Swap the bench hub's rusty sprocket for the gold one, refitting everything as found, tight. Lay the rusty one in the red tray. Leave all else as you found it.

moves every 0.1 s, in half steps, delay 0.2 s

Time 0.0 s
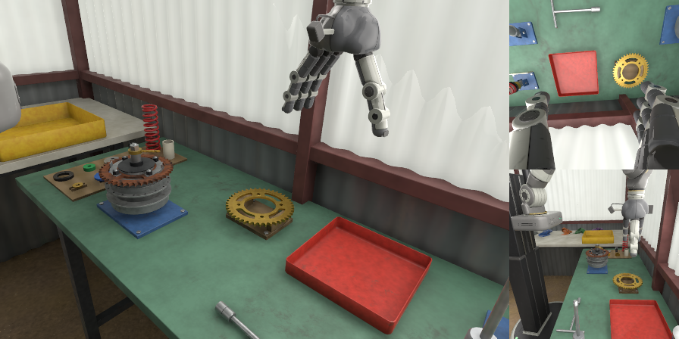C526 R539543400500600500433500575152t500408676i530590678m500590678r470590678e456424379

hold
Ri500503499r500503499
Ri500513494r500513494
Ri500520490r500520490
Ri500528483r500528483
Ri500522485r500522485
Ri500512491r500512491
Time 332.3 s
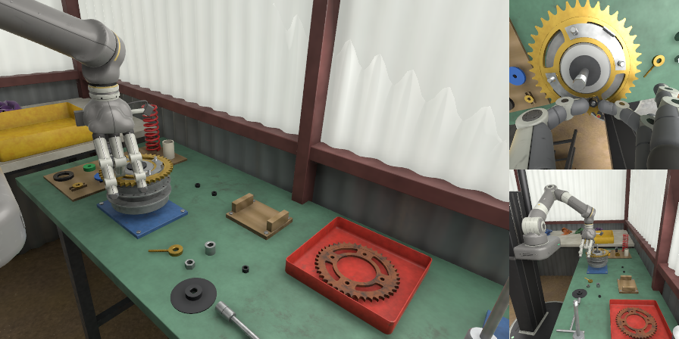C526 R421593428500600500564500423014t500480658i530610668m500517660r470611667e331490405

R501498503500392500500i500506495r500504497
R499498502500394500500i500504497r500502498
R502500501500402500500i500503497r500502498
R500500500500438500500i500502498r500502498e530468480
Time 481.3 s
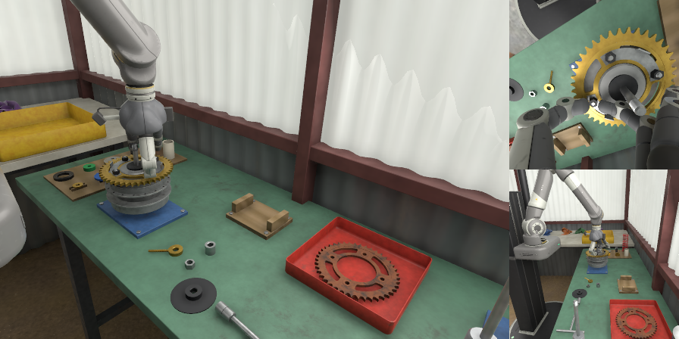C526 R440593430500600500466500594013t500481658i530621660m500517660r470622659e393450382

R499500502500508500500t500499500m500495500r500503497
R499502502500520500500t500503497i500503497m500495497r500502498
R500502500500556500500i500501499r500500499
R501502498500592500500t500505497i500500499m500496497r500499500
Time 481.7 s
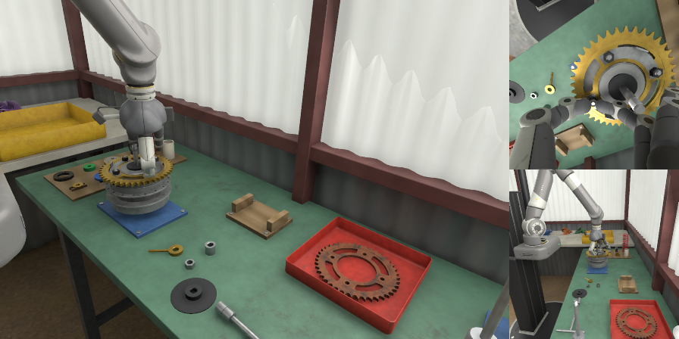C526 R440592430500600500469500595007t500483659i530620661m500513661r470621660e393450382

R500500500500606500500i500500499m500495498r500499500e470510520
R500500500500608500500t500505498i500500499m500493497r500501499
R500500500500608500500i500501499r500502499
R501502498500608500500t500506497i500502499m500492496r500502499e463514526
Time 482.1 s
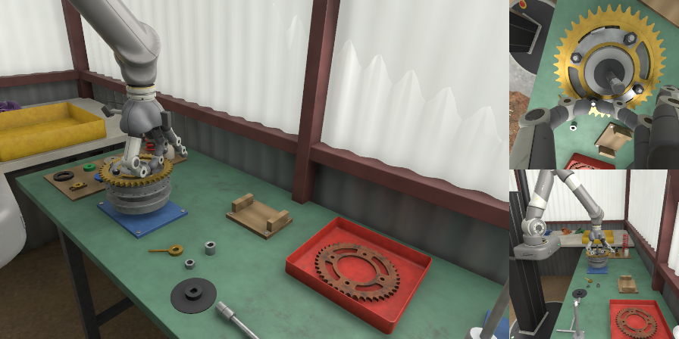C526 R441593430500600500539500592006t500483658i530615665m500513660r470615665e389452385

R501502498500608500500
R501502498500606500500t500507497i500501499m500490495r500498501
R501502498500606500500e451526534
R501502498498600499500t500508496i500497502m500489494r500499501
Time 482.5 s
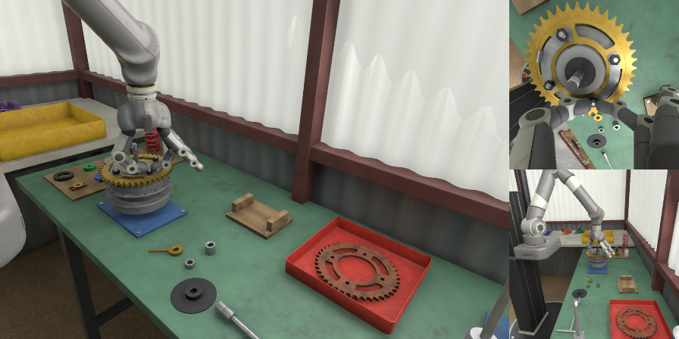C526 R441593430500600500595500532006t500483658i530615665m500513660r470615665e381455391

R501502498499562497500i500495503m500488493r500501499
Rt500508495i500494504m500487492r500502499
Rt500509495i500493504m500486492r500501499
Ri500493504r500501499
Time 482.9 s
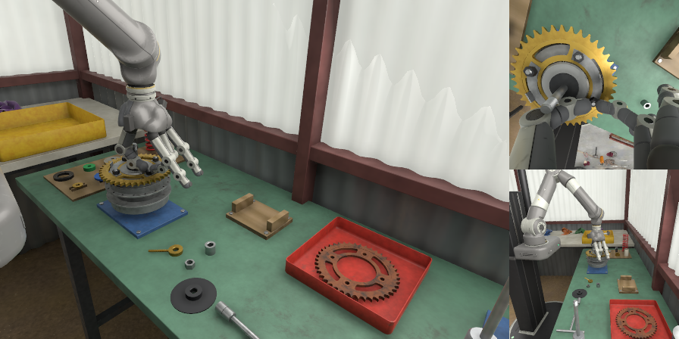C526 R441593429500600500597500475006t500483658i530612667m500513660r470610669e372460397

Rt500507496i500496502m500489494
Rt500502499i500502499m500496498
Rt500499500i500505497m500501500r500499501
R500502500500490500500t500498500i500504498m500502500
R500502500500478500500t500496500m500504500r500500501
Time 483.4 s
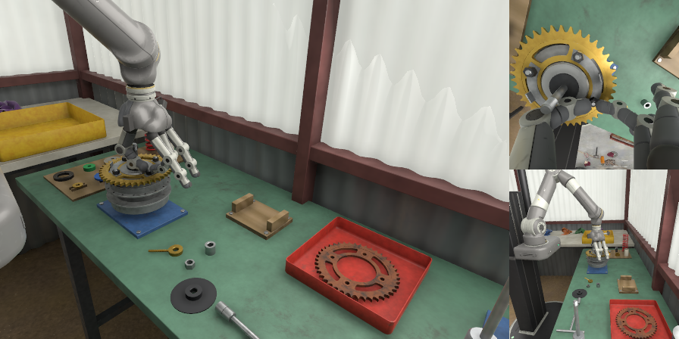C526 R441593429500600500597500474006t500483658i530605671m500513660r470610669e372460397

R500500500499444502500
R500500500499408502500t500498500i500503498r500503498
R502500501500394500500t500500499i500509493r500507495
R500498500500392500500i500512491e538480470
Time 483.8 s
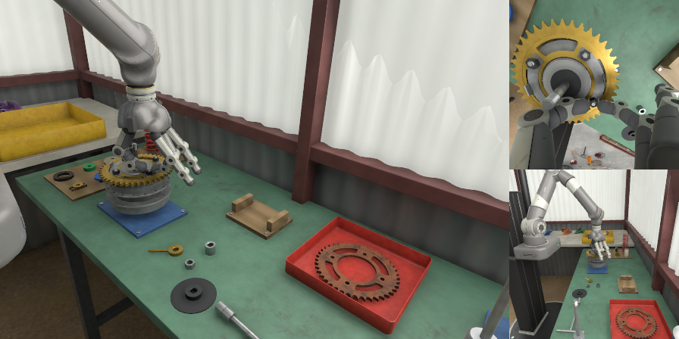C526 R440593429500600500600500496012t500480658i530609669m500516660r470610669e376458395

R497498501500392500500t500501500i500511491r500506495
R499500502500392500500i500507494r500505495
R500500500500392500500i500504496r500505496
R497500501500392500500r500507495e527492483
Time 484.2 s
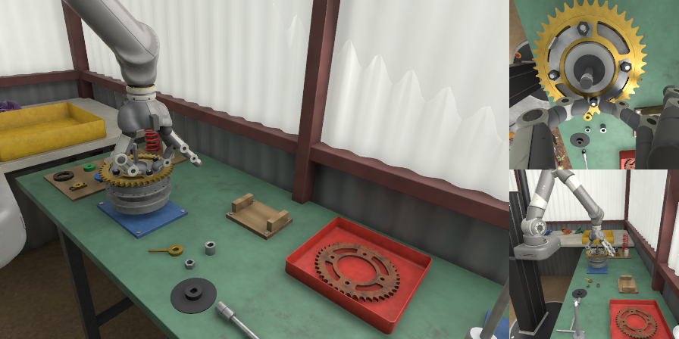C526 R440593430500600500570500572013t500480658i530620661m500517660r470616665e385453388

R497500501500392500500i500502499r500506495
R498500499500400500500r500505496
R501500498500440500500r500505496
R500500500500482500500r500505496
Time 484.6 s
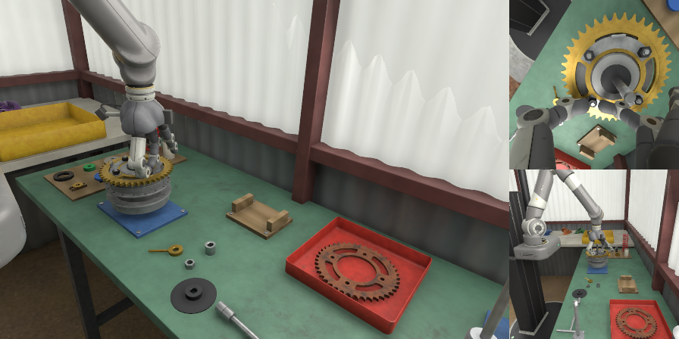C526 R440593430500600500504500600013t500481658i530623657m500517660r470619662e392451383

hold
hold
Rt500504500m500496500
R502500501500502500500t500505500m500495500
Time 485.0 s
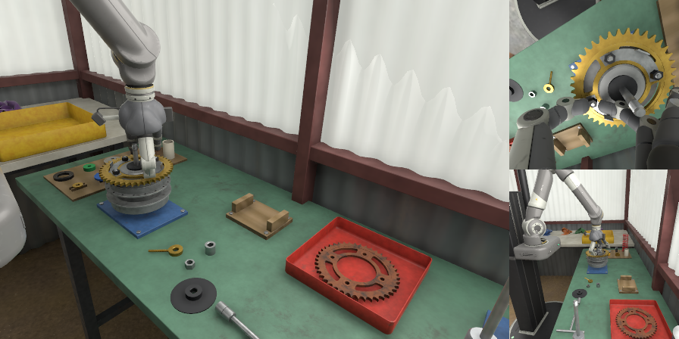C526 R440593430500600500467500594013t500481658i530625657m500517660r470624658e394450382

R502500501500508500500t500505500m500495500
R502500501500522500500t500499500m500495500
R502500501500556500500t500502498m500496498r500499501
R500502500500590500500t500503497i500497502m500495497r500496503e475508518
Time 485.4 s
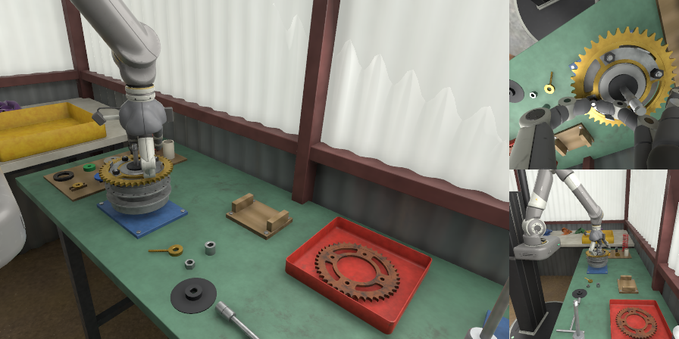C526 R440593430500600500468500595007t500483659i530625657m500513660r470624657e394450382

R501502498500606500500t500505498i500496503m500495497r500495504
R501502498500610500500t500505498i500494505m500494497r500495504
R501500498500608500500i500493506m500493497r500492506e468512526
R501502498500608500500t500505497i500492506m500492496r500492506
